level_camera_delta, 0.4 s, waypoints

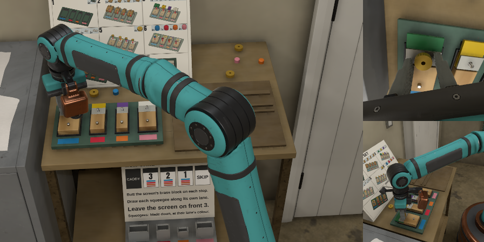R -327 1158 1279, 0 100 0, 91 0 41, 34. Camera 1211, 0 69 73, 100 1 0

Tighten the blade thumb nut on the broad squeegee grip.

R500501501500500500466
